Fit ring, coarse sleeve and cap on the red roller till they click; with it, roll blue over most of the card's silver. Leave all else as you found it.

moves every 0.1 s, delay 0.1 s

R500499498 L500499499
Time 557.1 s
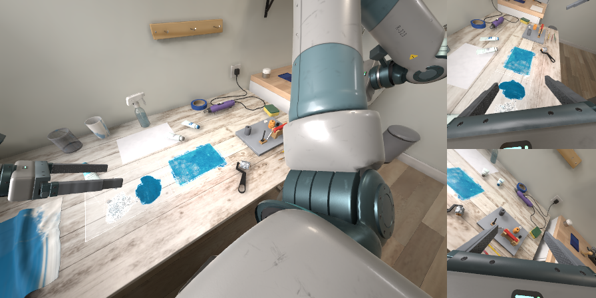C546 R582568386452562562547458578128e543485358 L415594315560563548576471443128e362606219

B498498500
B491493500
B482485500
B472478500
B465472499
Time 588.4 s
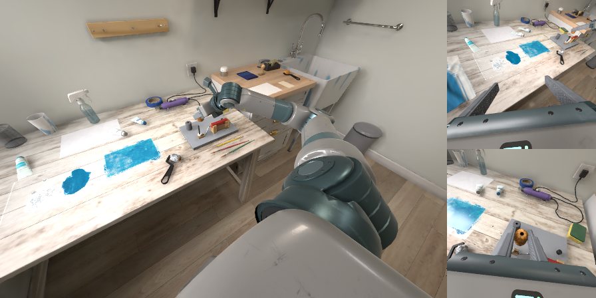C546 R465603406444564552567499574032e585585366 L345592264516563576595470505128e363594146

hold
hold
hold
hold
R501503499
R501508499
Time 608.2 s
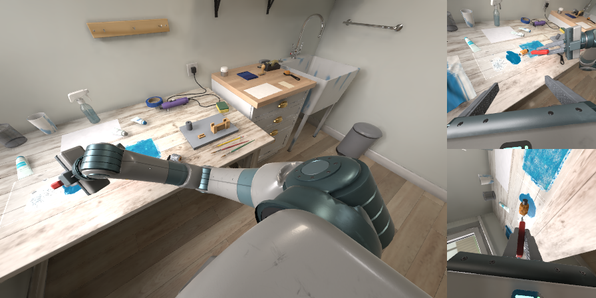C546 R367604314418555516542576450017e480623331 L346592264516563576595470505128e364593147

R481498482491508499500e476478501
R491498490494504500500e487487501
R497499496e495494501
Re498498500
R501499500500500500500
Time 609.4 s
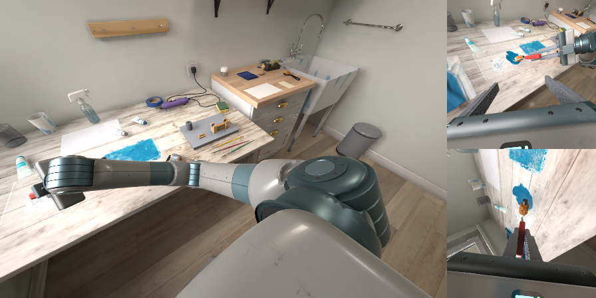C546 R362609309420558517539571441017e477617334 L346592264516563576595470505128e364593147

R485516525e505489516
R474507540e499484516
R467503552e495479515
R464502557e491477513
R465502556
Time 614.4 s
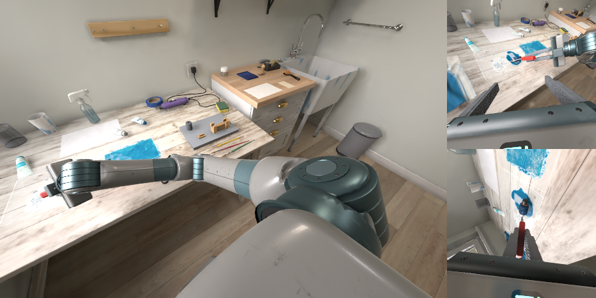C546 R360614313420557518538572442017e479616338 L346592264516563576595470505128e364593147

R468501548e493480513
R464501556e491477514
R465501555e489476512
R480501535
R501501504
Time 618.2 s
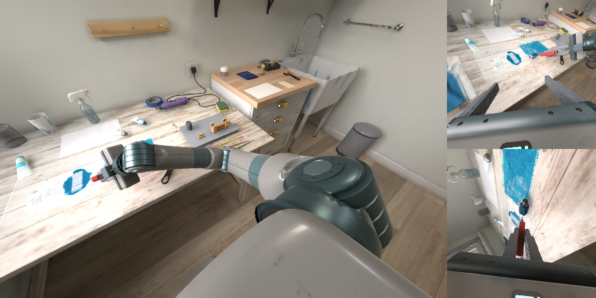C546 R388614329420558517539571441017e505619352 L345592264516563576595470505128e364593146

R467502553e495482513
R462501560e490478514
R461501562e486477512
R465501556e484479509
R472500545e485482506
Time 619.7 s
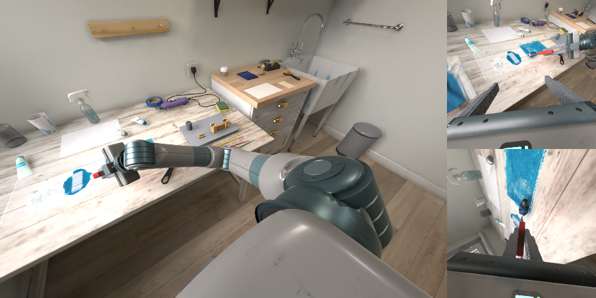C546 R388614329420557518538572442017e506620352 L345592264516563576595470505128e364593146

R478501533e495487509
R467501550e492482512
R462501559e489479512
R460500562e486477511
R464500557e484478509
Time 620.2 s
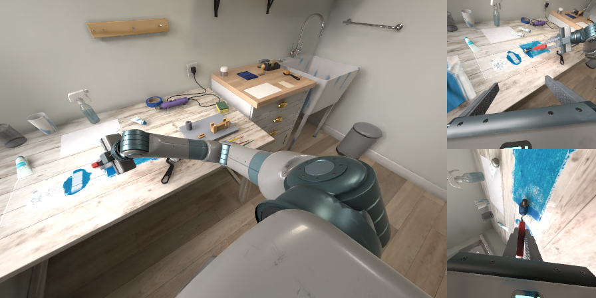C546 R376614347420557517539572442017e504613356 L345592264516563576595470505128e364593146

R471499548
R482492532
R495486519
R513485513
R526489512
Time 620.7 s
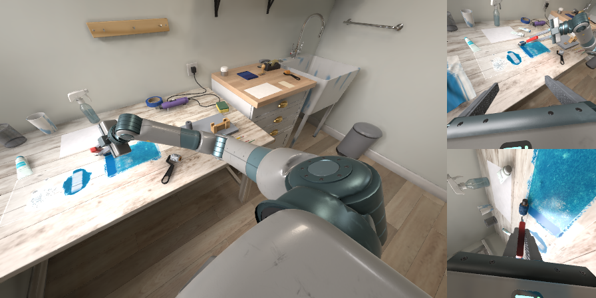C546 R370612359421558517539571441017e501607359 L346592264516563576595470505128e364593146

R527501510
R520510505
R515513493e515509500
R517508480
R526504463
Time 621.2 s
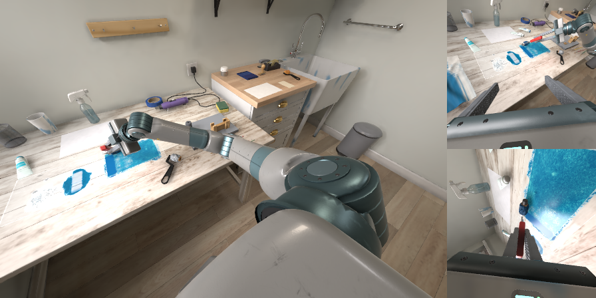C546 R378614360420558517539571441017e508610360 L345592264516563576595470505128e364593146

R535502449e515518492
R541502441e514519490
R542501439e511518489
R537501446e507516490
R529501459
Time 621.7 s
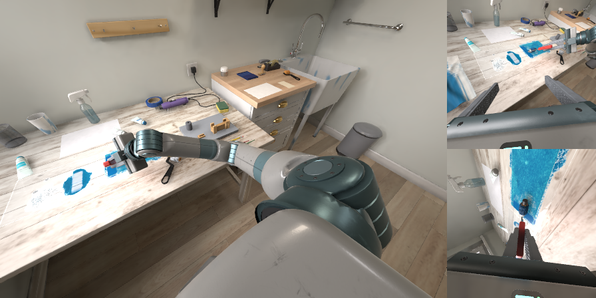C546 R392614339420557518538572442017e514618356 L345592264516563576595470505128e364593146

R513501483
R496501507
R480501531e495488508
R469501548e492482512
R462501559e488479513
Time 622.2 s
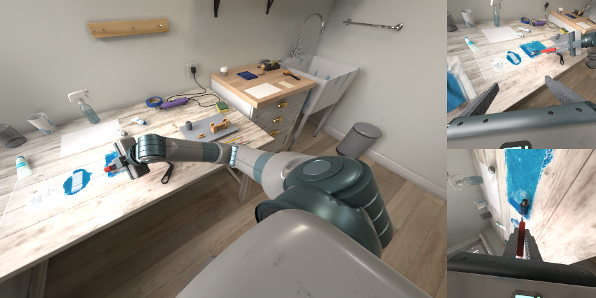C546 R390614341420557518538572442017e513617357 L345592264516563576595470505128e363593146

R460500562e484478511
R465500555e484480509
R474500543
R490500519
R506500494
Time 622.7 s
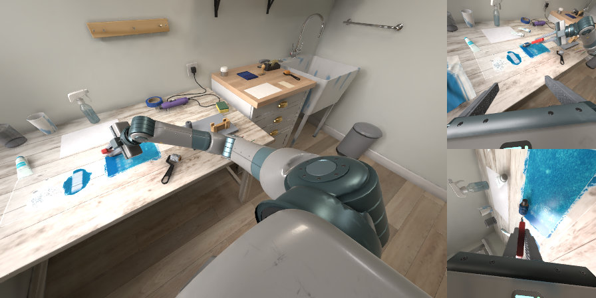C546 R378614360420557517539571442017e509610360 L345592264516563576595470505128e364593146

R522501470
R533501452e511515493
R540501442e513518491
R542501439e511518490
R537500446e507516490
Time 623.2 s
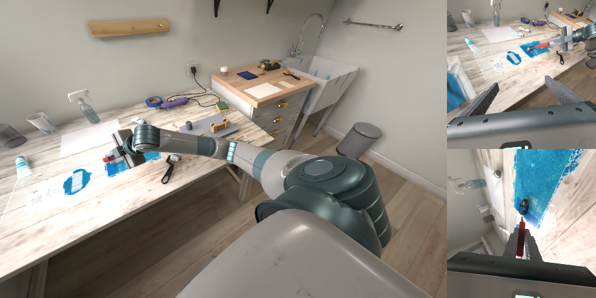C546 R389614343420557518538572442017e513616357 L345592264516563576595470505128e364593146

R529501458e503511492
R513501482
R496501507
R480500532
R469500548e492483511
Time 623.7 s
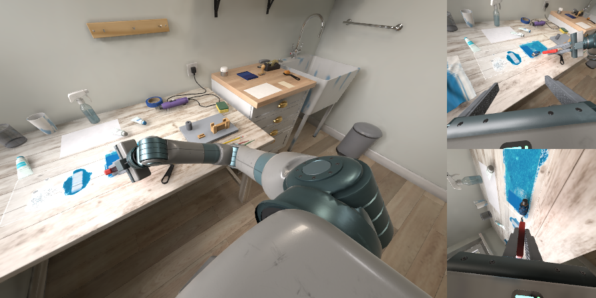C546 R393614337420557518538572442017e514618356 L345592264516563576595470505128e363593147

R462500559e488479513
R460500562e484477512
R465500555e484480509
R473498544e485483507
R484487528e486483507
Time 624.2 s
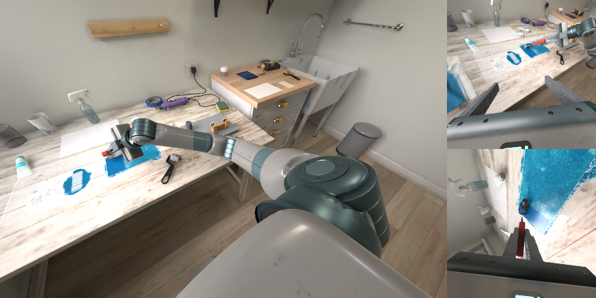C546 R379614358420558517539571442017e509610360 L345592264516563576595470505128e364593146

R495476514e489483507
R511472502e501487508
R525476494e512492508
R525485493
hold
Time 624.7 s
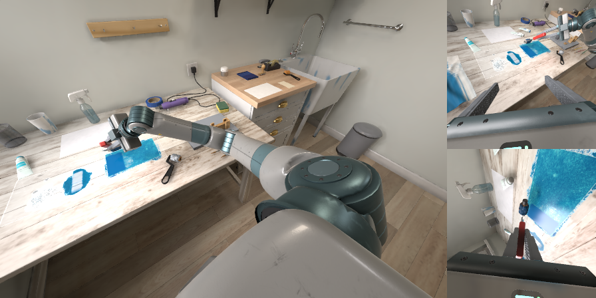C546 R382607360421558518539571441017e510606363 L345592264516563576595470505128e364593146

hold
hold
hold
hold
R512506498
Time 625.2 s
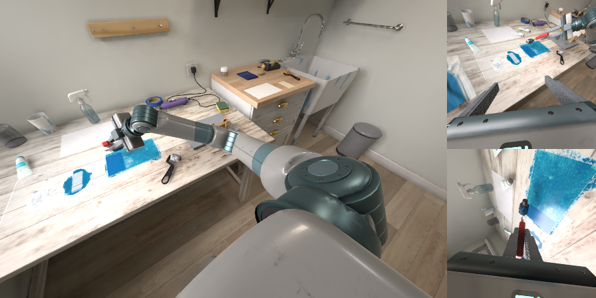C546 R384606360421558517539571441017e511606363 L345592264516563576595470505128e364593146

R520513496
R522521495
R518524495
R516519487500501500500
R519512477e512513494
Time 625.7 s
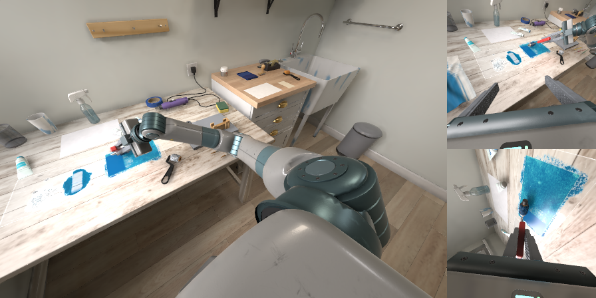C546 R390614358421558517539571441017e518612362 L345592264516563576595470505128e364593146

R527504461e511513494
R534502451e512514493
R534501450
R528501459
R512501482
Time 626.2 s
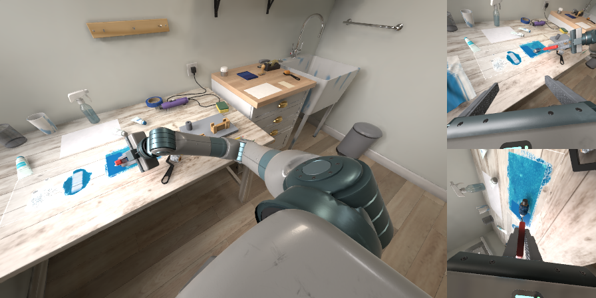C546 R401614341420557519538572441017e522617359 L345592264516563576595470505128e364593146

R496501507
R479500532e494489508
R469500548e491483512
R468500550e489481512
R474500542
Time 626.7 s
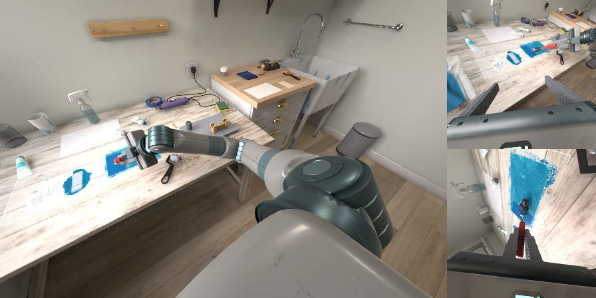C546 R394614351420557518538572441017e521614361 L345592264516563576595470505128e364593146

R490500518
R506500494
R522501468
R532501453e509514492
R534501451e508513492
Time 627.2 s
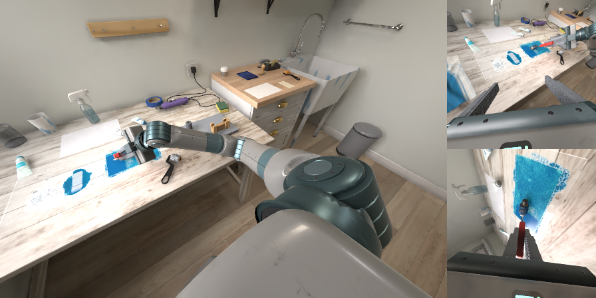C546 R396614349420557519538572441017e521615360 L345592264516563576595470505128e364593146

R528500459e505510494
R512500483e501503498
R496500507e498496503
R479500532e495489508
R470500548e491484510
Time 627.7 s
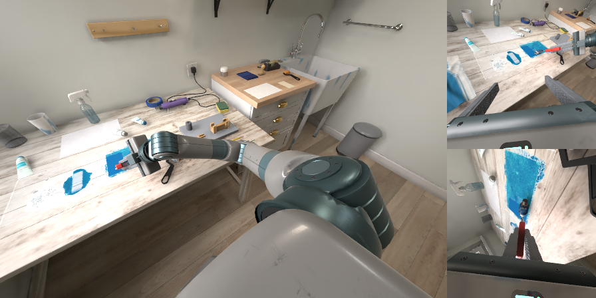C546 R400614343420558518538571441017e522616359 L345592264516563576595470505128e363593146

R468501550e489484510
R474500542
R490500518
R506500493
R522500468
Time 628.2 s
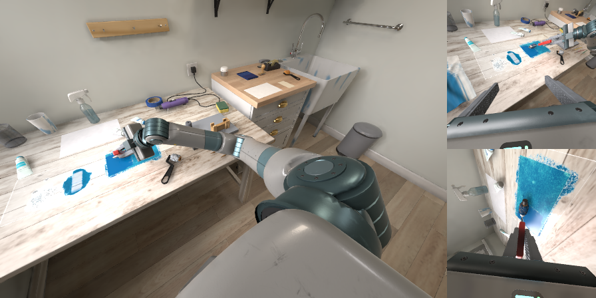C546 R392614355420558518538571441017e520612362 L345592264516563576595470505128e364593146

R532501453e509514492
R534500451e508513492
R529498458e505510494
R520488472e498501499
R513476487e493490506
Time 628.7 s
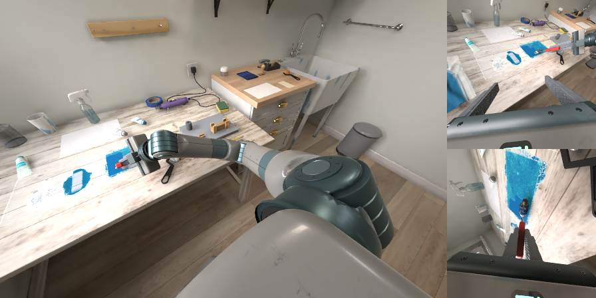C546 R403614339421558518538571441017e522617359 L345592264516563576595470505128e364593146

R517469502
R524471512
R523480513
hold
hold
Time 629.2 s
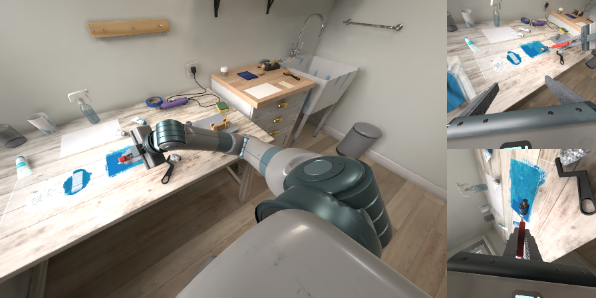C546 R409605341421558518539571441017e525612363 L345592264516563576595470505128e363593146

hold
hold
hold
R507499506503496502500
R513499513507492503500
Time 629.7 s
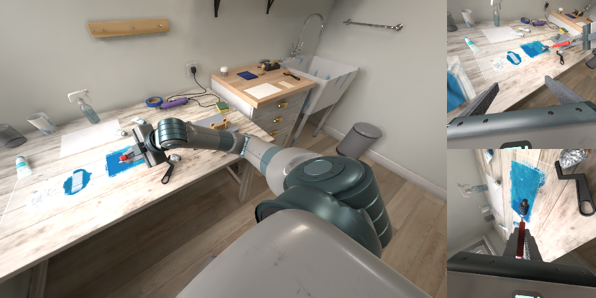C546 R410605342421558518539571441017e526612363 L345592264516563576595470505128e364593146

R523499523512485505500e561486513
R531499530517479506500e581476515
R538499536520475507500e596465514
R542499539522472508500e599454510
R542498539522473509500e591448506
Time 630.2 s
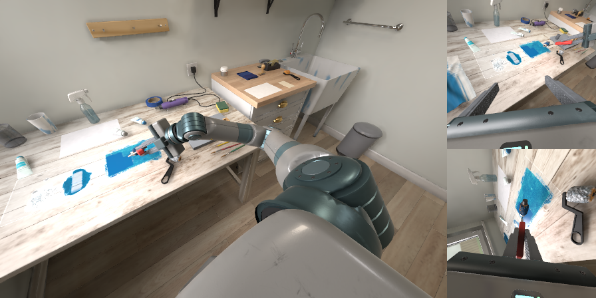C546 R421605353413550506546584471017e556602368 L345592264516563576595470505128e363593146

R540498537521474509500e578439505
R536498534519477508500e561437504
R531497531517481507500e545443503
R528497528515484506500e531455501
R525498525513486506500
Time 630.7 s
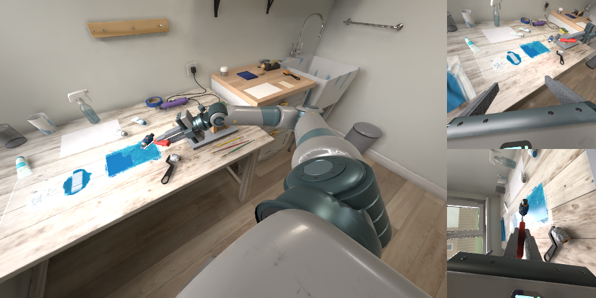C546 R435605366410541490541591507017e581579369 L345592264516563576595470505128e363593146

R525498524513485505500
R525499523513484505500
R527499523514483506500
R528499524515482506500
R534499529518478507500
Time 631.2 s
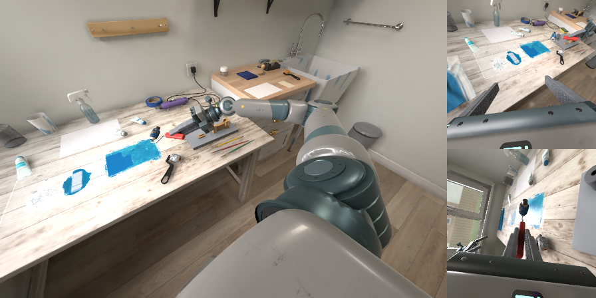C546 R445605376410539478531590531017e587578367 L345592264516563576595470505128e363593146

R540499535521474508500
R545500538523471510500
R548501540524470510500
R549502541525470510500
R549502541525470509500
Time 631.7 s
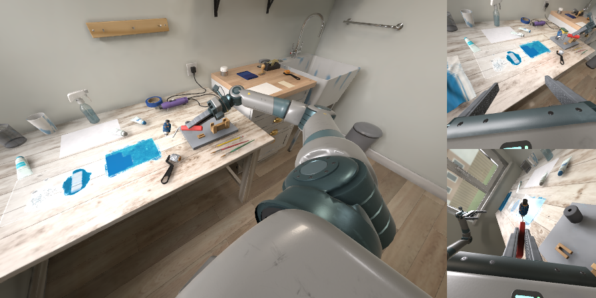C546 R462606391418539457503577564017e584582367 L345592264516563576595470505128e363593146

R549503542525470509500
R549504542525470508500
R548504542525471508500
R546505540524472508500
R539508532522477507500
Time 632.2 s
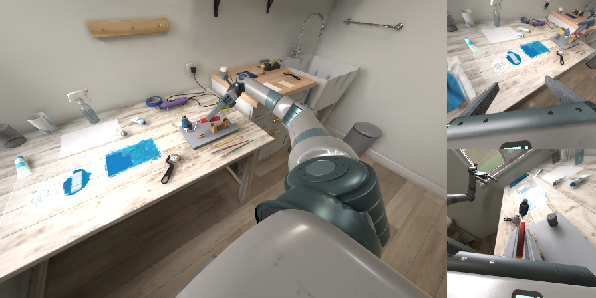C546 R481608408433546442466550580017e568582373 L345592264515563576595470505128e363593146

R529511523519482506500
R519515514517489505500
R510516507514493505500
R505512503509497504500
hold
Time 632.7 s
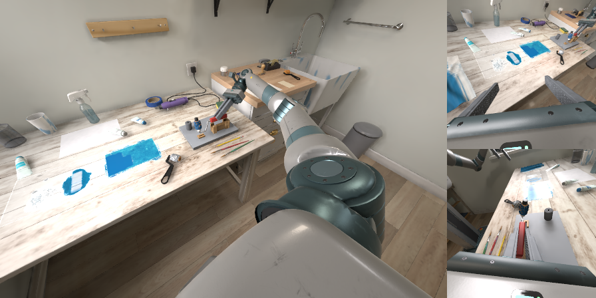C546 R489613414439554442449529581017e564580375 L345592264516563576595470505128e363593146

hold
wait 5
R500498498
hold
hold
R500499499
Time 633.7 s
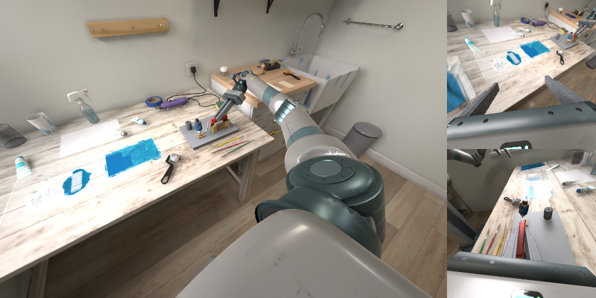C546 R489614414439554443449527581017e564580375 L345592264516563576595470505128e363593146

R500499499
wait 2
R500500499
R500503499
R500505499
R500506499
R500505500501500500500
R499503501502500501500
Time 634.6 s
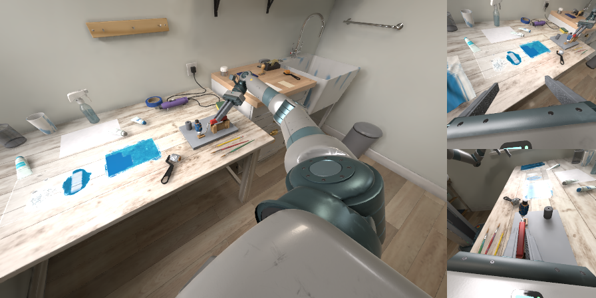C546 R489616414438554443449527581017e564581375 L345592264516563576595470505128e363593146

R499502501506500503500
R500501500511500507500
R501502500516500510500
R501502499519500512500
R502503499516500510500
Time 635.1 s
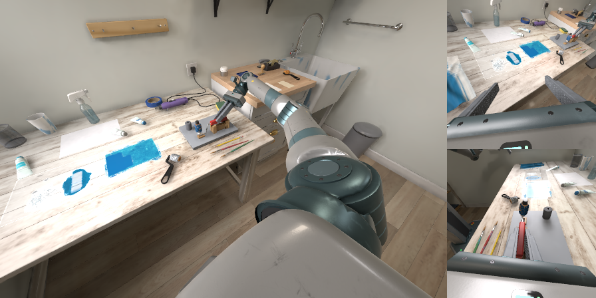C546 R488616415435556449447514584017e572582372 L345592264516563576595470505128e363593146

R502504500511500507500
R502506500
R501506500
R501507500
R501504500
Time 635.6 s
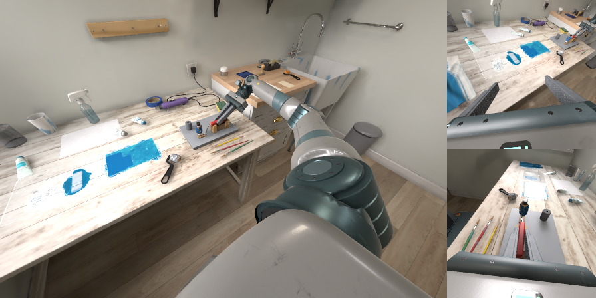C546 R489619414430557456447500585017e577583370 L345592264516563576595470505128e363593146

hold
hold
R501500500500500500528
hold
hold
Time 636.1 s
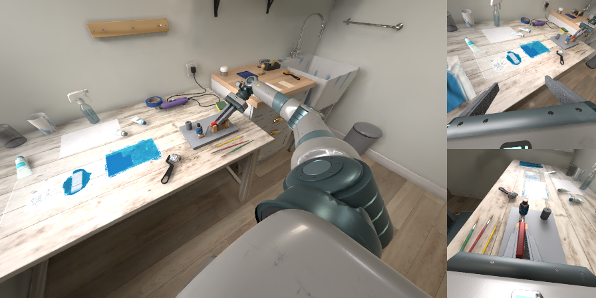C546 R489620415430557456447500585043e577584369 L345592264516563576595470505128e363593146

hold
R500499498500500500515
R502494500
R506486502
R512473507
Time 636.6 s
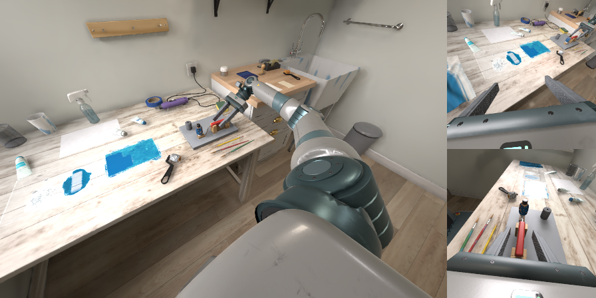C546 R489619415430557456447500585060e577583369 L345592264516563576595470505128e363593146

R518460510
R522451512
R523448513
R521453511
R516463509
